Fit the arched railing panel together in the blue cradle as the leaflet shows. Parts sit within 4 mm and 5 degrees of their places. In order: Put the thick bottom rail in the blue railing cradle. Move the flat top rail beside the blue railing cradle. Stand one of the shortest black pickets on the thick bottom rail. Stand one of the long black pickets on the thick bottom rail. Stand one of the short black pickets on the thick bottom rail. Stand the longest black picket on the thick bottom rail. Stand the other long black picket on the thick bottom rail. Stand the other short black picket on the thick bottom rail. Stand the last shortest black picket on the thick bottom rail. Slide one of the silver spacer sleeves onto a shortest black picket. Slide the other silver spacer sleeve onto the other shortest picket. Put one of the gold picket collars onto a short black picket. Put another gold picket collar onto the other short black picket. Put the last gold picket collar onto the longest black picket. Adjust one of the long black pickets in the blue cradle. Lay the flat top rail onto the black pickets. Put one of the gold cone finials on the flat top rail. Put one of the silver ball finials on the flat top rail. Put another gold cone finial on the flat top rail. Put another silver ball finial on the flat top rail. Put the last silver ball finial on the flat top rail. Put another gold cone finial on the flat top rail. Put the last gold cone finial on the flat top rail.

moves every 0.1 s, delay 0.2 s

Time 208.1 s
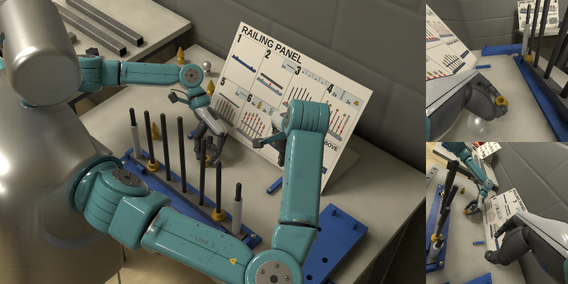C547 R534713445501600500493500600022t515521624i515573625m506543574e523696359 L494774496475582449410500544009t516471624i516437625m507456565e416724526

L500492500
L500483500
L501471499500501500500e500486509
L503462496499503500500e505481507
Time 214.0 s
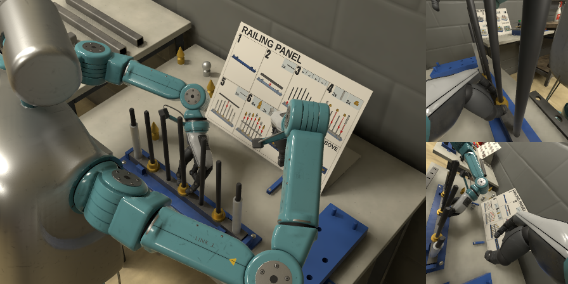C547 R534713445501600500493500600022t515521624i515573625m506543574e523696359 L481765464457582463435500576009t516471624i516437625m507455563e422715525

Lt500501500i500498500
Lt500502500i500498500
Lt500503500i500497500
Lt499506500i499493500m500500504
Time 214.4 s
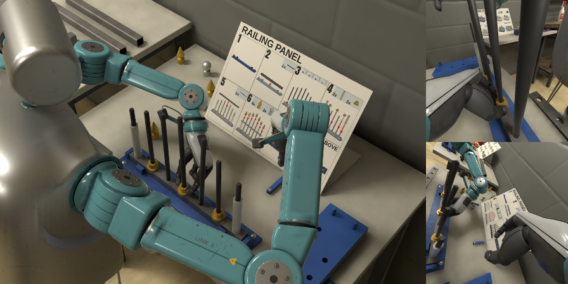C547 R534713445501600500493500600022t515521624i515573625m506543574e523696359 L482765464458582462433500574012t516473624i516435625m507456563e422715525

Li499491500m500500506
Li499494500m500501507
L500499501i500499500m499500506
L503493503m499500505
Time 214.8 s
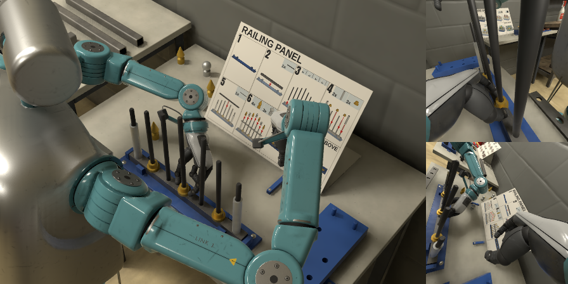C547 R534713445501600500493500600022t515521624i515573625m506543574e523696359 L481765464458582462433500574022t516478624i515427625m507457569e422715525

L507486506
L511480509
L513476511
L512473510500497500500
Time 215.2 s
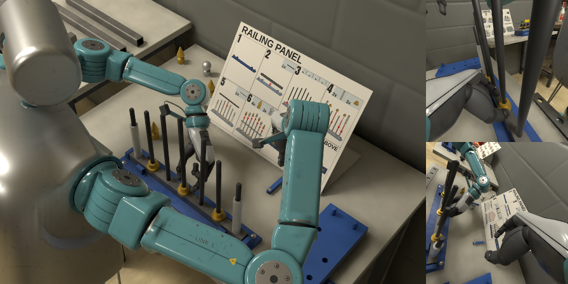C547 R534713445501600500493500600022t515521624i515573625m506543574e523696359 L484760467458582462433500574022t516479624i515427625m506457573e423713525

L511470507501494499500
L510466505502489498500e495477513
L510463504502485498500e491472517
L509462502503483498500m500500501
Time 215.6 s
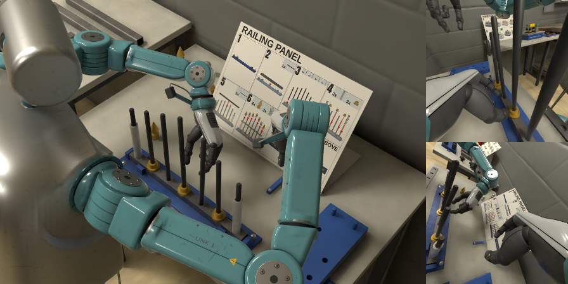C547 R534713445501600500493500600022t515521624i515573625m506543574e523696359 L489748470462583460427500568022t516479624i515427625m506457574e423705528

L510461500504482497500
L511462498505483497500
L511462496505483497500
L511463493506483497500
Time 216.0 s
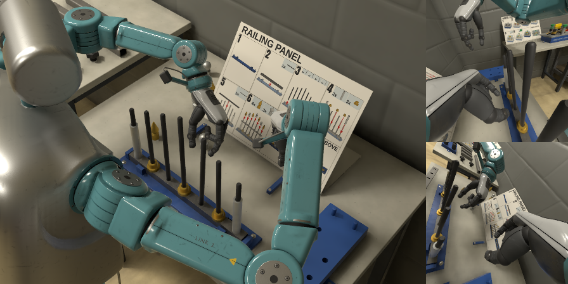C547 R534713445501600500493500600022t515521624i515573625m506543574e523696359 L494732470476587457412499548022t516479624i515428625m506457574e420692533

L510464490507483497500e499452494
L506467487507483498500e498449490
L500469484506483498500e496449487
L494472482504483499500e494451484
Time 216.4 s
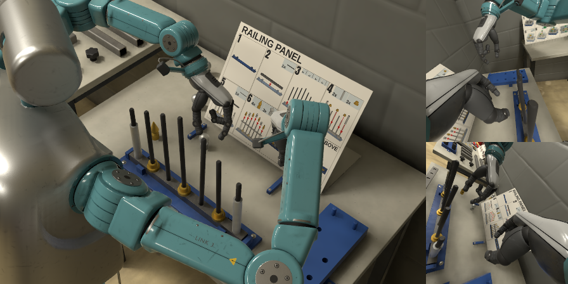C547 R534713445501600500493500600022t515521624i515573625m506543574e523696359 L498717466490592462403500525022t516479624i515428625m506457574e419673531

L489474480503482500500
L488479480502483500500
L489486482501485500500
L492495487501490500500
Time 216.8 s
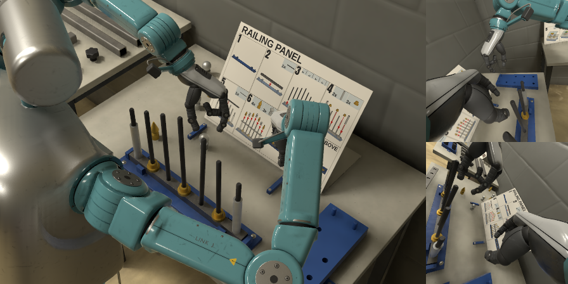C547 R534713445501600500493500600022t515521624i515573625m506543574e523696359 L496707460499594465400500503022t516479624i515428625m506457574e417657526

L495503493500494500500
L497512497500497501500
L499518499
L500520499500500500500e505503498
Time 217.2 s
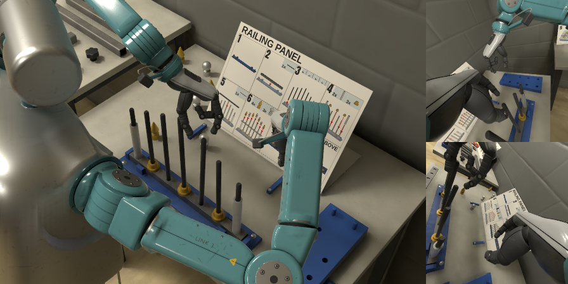C547 R534713445501600500493500600022t515521624i515573625m506543574e523696359 L493707455503594466401500490022t516479624i515428625m506457574e415647519

L500519500e505503497
L500512500
hold
L500501500
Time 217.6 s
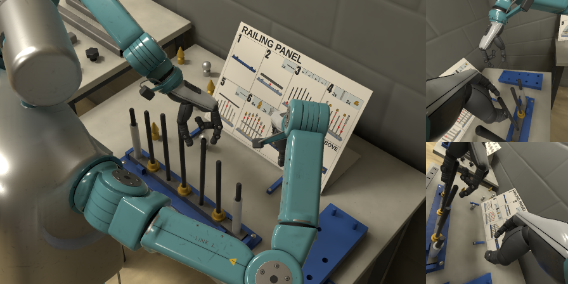C547 R534713445501600500493500600022t515521624i515573625m506543574e523697359 L493714455503594466401500490022t516479624i515428625m506457574e417649519

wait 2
Lt500496500i500504500
Lt500491500i500509500
Lt499489500i500511500
Lt500497499i500503499m500500499
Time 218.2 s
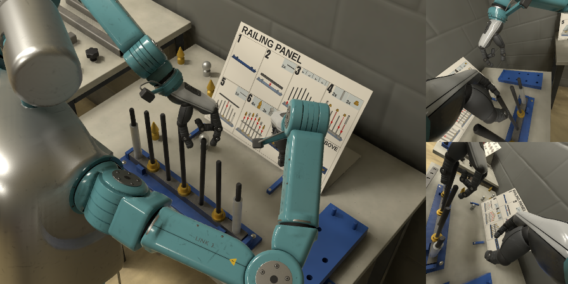C547 R534713445501600500493500600022t515521624i515573625m506543574e523696359 L493714455503594466401500490019t516477624i515430625m506457574e417649519

Lt500501500i500501500m500499500
Lt500498500i500503500
Lt500498501i500503501
Lt500496500i500503500
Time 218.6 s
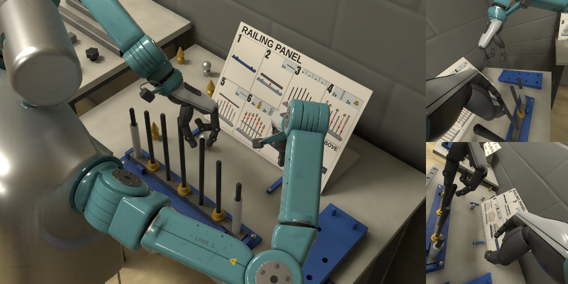C547 R534713445501600500493500600022t515521624i515573625m506543574e523696359 L493714455503594466401500490010t515471624i516436625m506457574e417649519

Li500503499
Li500501500
L499500500
hold
L499500500
L498500499
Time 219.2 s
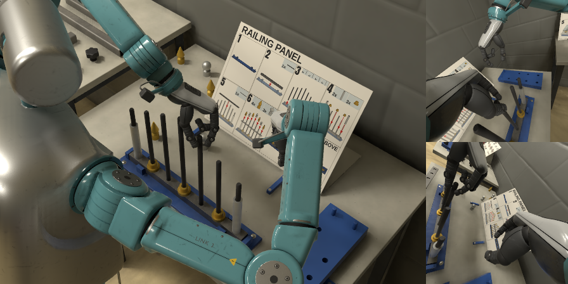C547 R534713445501600500493500600022t515521624i515573625m506543574e523696359 L492714455503594466401500490004t515467624i516440626m506456574e417649519

hold
L499500500
L499500500
hold
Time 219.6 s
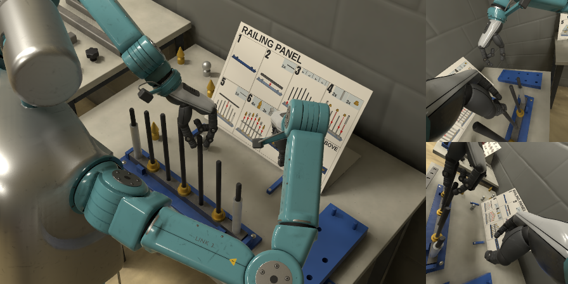C547 R534713445501600500493500600022t515521624i515573625m506543574e523696359 L492715454503594466401500490004t515467624i516440626m506456574e417649519

L499500500
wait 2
L500500501t500502501i500498500
L500500503t500503501i500496500
L500500504t500503500
L500500505i499498500
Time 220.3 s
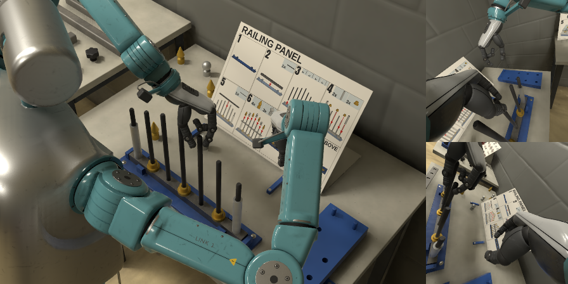C547 R534713445501600500493500600022t515521624i515573625m506543574e523696359 L491714455504594466401500490007t515469625i516438626m506456574e416649519

hold
L501500502
hold
hold
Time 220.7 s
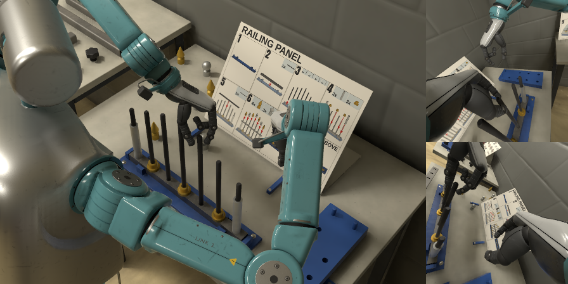C547 R534713445501600500493500600022t515521624i515573625m506543574e523696359 L492714456504594466401500490009t515470624i515437626m506456574e416649520

hold
Lt500495500i501506500
hold
Lt500495500i501506500
L500500501t500496500i501506500
Lt500498499i500503499
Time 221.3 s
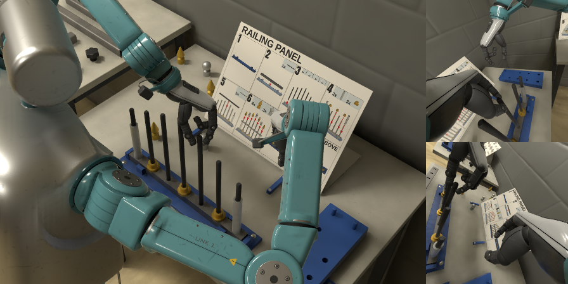C547 R534713445501600500493500600022t515521624i515573625m506543574e523696359 L492714456503594466401500490004t515467624i516441626m506456574e416649520

Lt501495498i501506497m500501498
Lt501491497i501509496m500500497
Lm500500497
Lt500490497m500500497
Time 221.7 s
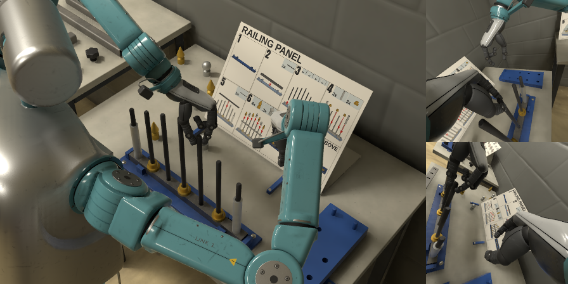C547 R534713445501600500493500600022t515521624i515573625m506543574e523696359 L492714457503594466401500490002t515466624i516443626m506456574e416649521

Lm500500497
Lt501490497i502509497m500500497
Lm500500497
Lm500500497
Lm500500497
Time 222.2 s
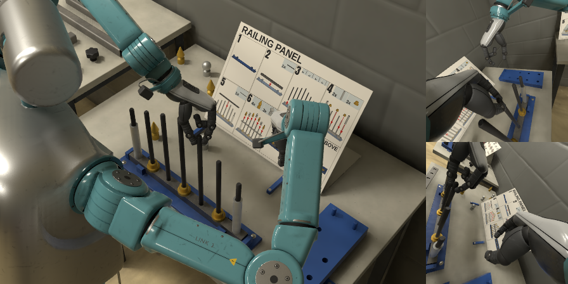C547 R534713445501600500493500600022t515521624i515573625m506543574e523696359 L492715457503594466401500490001t515465624i516443625m506456569e416649521

L500500499m500500497
L499500498
L499500497m500499497
L499500496
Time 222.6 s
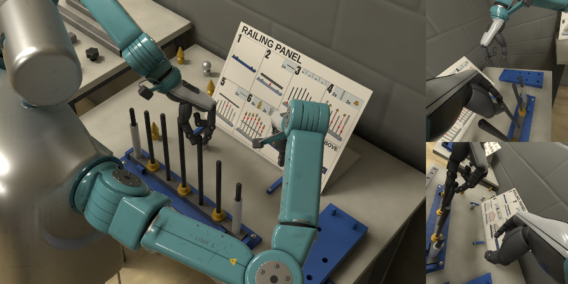C547 R534713445501600500493500600022t515521624i515573625m506543574e523696359 L492715456503594466401500490001t515465624i517443625m506456565e416649520

L500500496
L500500497
L500500498
hold
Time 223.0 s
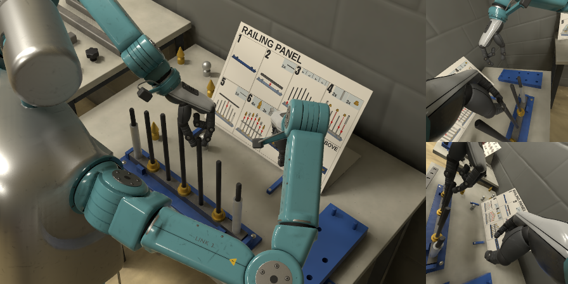C547 R534713445501600500493500600022t515521624i515573625m506543574e523696359 L491715455503594466401500490001t515465624i517443625m506455563e416649520

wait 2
L500500499t501495499i500505499
Lt499500500i500501500
Lt500501500i500499500
Lt500502500i500499500
Lt500502500i500498500
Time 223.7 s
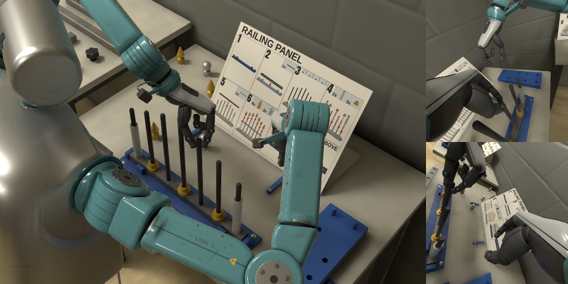C547 R534713445501600500493500600022t515521624i515573625m506543574e523696359 L491715454504594466401500490004t515467624i517442626m506455562e417649519

Lt500503500i500497500
Lt500507500i499491500m500501504
hold
Lm500501508
Lm500500505
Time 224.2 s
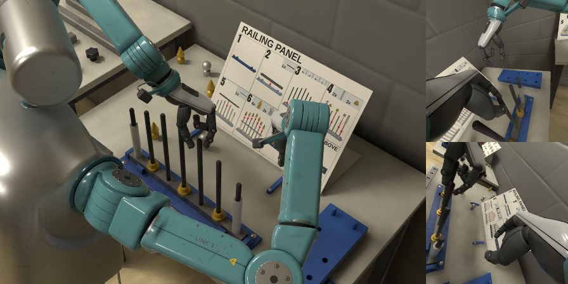C547 R534713445501600500493500600022t515521624i515573625m506543574e523696359 L491715454503594466401500490013t515473624i516434626m506456565e417649519

Lm500499504
L500499500m500500502
L500494500m500500502
L500487500m500500502
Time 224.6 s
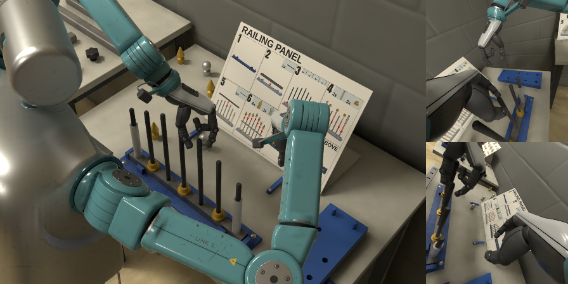C547 R534713445501600500493500600022t515521624i515573625m506543574e523696359 L491715454503594466401500490016t515475624i516432626m506456571e417649519

L500481500m500500502
L500478501
L497476504m500500501e490491502
L493476511
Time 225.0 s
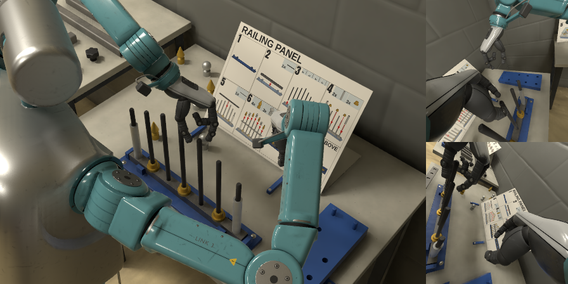C547 R534713445501600500493500600022t515521624i515573625m506543574e523696359 L491707454504594466401500490016t515475624i516432626m506456573e415647519

L486476522501499500500
L479478534
L475481541501499501500
L473485545502499501500e460503526
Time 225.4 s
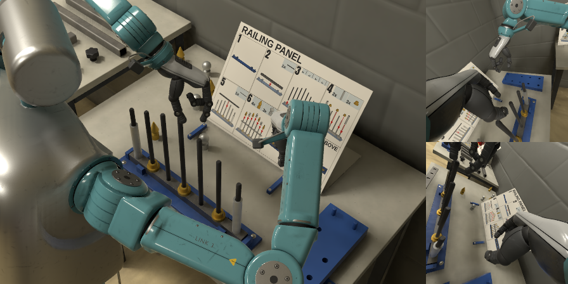C547 R534713445501600500493500600022t515521624i515573625m506543574e523696359 L487699461504594467401500489016t515475624i516432626m506456574e409644523

L473490546e459506525
L474493547502500500500e460511524
L474496547e460515523
L474498547502501501500
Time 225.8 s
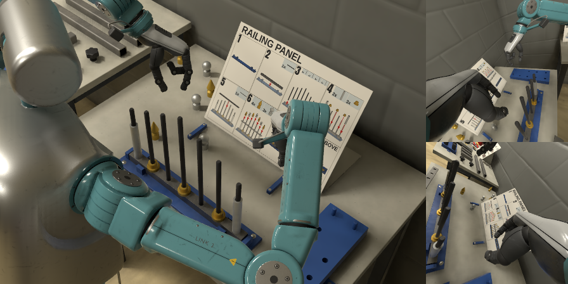C547 R534713445501600500493500600022t515521624i515573625m506543574e523696359 L475693482505595469401501488016t515475624i516432626m506456574e388647537

L474498548
L473499548502500501500
L472499547502499501500e464516509
L472499546502499501500e465515506
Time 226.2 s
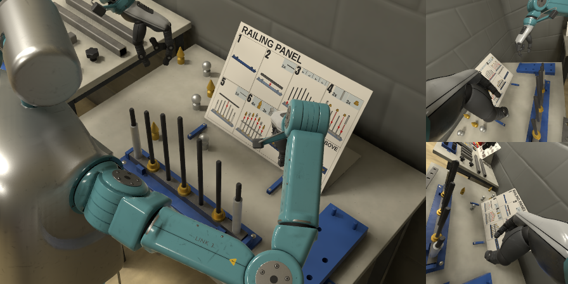C547 R534713445501600500493500600022t515521624i515573625m506543574e523696359 L464692503504596471401501488016t515475624i516432626m506456574e372656545

L472498544502497501500e465513503
L472498541502495501500
L476497532502495501500
L482498522501496501500
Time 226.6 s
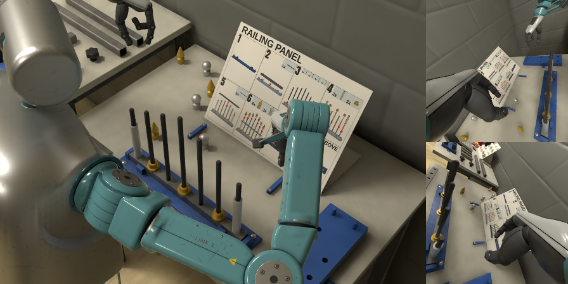C547 R534713445501600500493500600022t515521624i515573625m506543574e523696359 L452691521504596473401500484016t515475624i516432626m506456574e357662547

L490499512
L497500504500499500500
L500500500
hold
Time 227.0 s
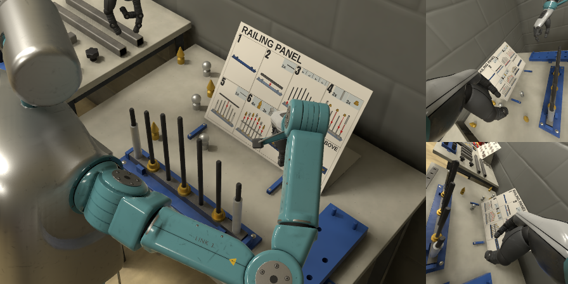C547 R534713445501600500493500600022t515521624i515573625m506543574e523696359 L447691528505597474402500481016t515475624i516432626m506456574e352664547

hold
B497499500
B488495500
B475490500
B463485500
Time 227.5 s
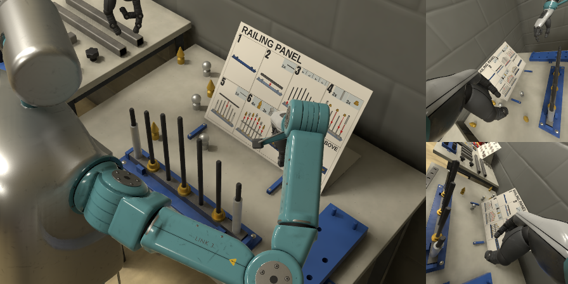C547 R534714444501600499493501600022t515521624i515573625m506543574e522696357 L447691526505596474402500480016t515475624i516432626m506456574e351664545

B453481500
B447478500
B446478500
B449479500
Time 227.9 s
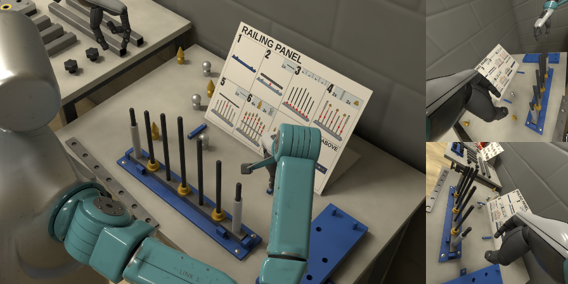C547 R526713424501600500493500600022t515521624i515573625m506543574e515696338 L439691506505596474402500480016t515475624i516432626m506456574e344664525

B455481501
B464485501
B475490500
B489496500
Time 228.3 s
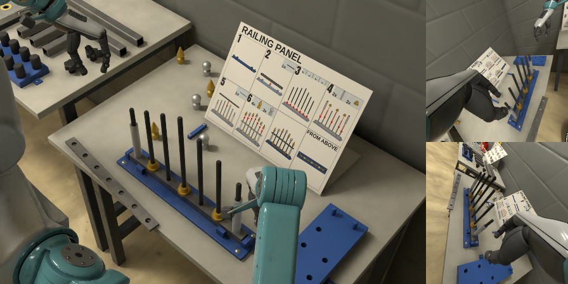C547 R518713403501600500493500600022t515521624i515573625m506543574e507696318 L431690485505597475402500480016t515475624i516432626m506456574e336664505

hold
hold
hold
hold
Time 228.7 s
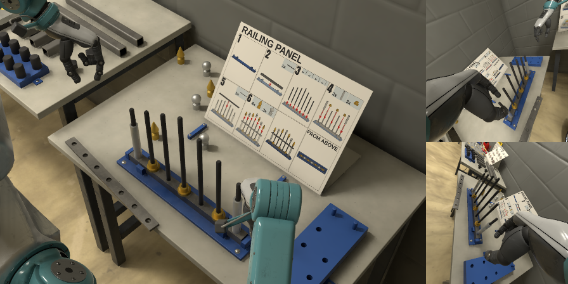C547 R517714401501600500493500600022t515521624i515573625m506543574e506696315 L430691483505596474402500480016t515475624i516432626m506456574e334664502

hold
hold
hold
hold
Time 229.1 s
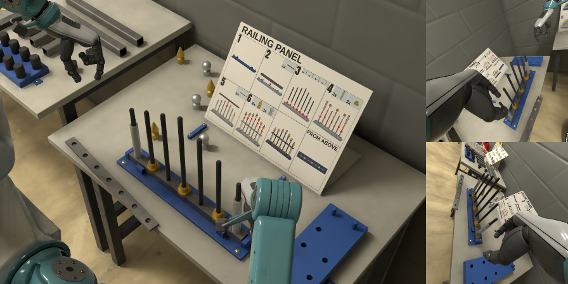C547 R517713401501600500493500600022t515521624i515573625m506543574e506696315 L430691483505597474402500480016t515475624i516432626m506456574e335664502

Li499498500
Lt500507501i499491501
Lt500519502i499478501
Lt501529500i500471499
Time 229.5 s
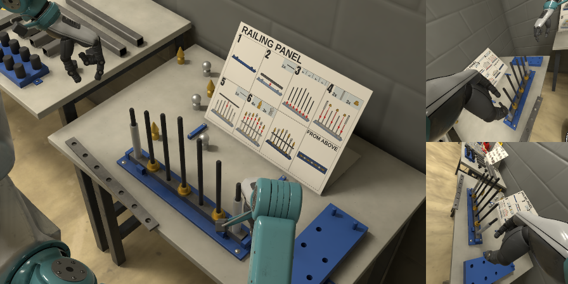C547 R517713401501600500493500600022t515521624i515573625m506543574e506696315 L430691483505597474402500480016t515475624i515431626m506456574e335664502

Lt501529498i501474497
Lt501520497i501484497
Lt500510498
hold
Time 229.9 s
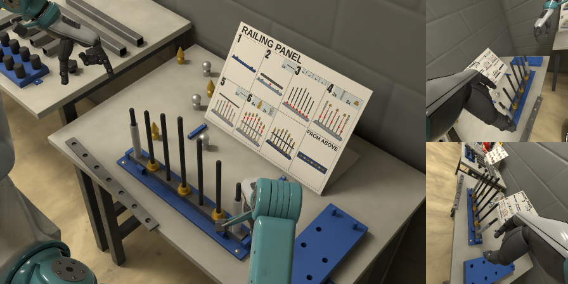C547 R517713401501600500493500600022t515521624i515573625m506543574e506696315 L430691483505597474402500480068t515509624i515396624m506456574e335664502

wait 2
Rt500494501i500507501
Rt500483502i500519501
Rt500475501i500524500
Rt500475498i500521498
